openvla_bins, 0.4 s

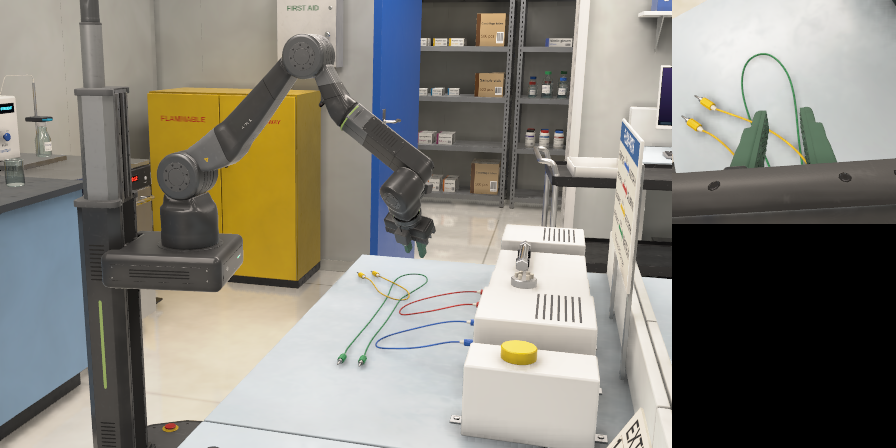R 195 63 1908, 22 62 75, 83 28 -48, 28. Base. Camera 598, 1 -97 -22

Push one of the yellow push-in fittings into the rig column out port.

108 129 157 126 72 106 66 128 128 128
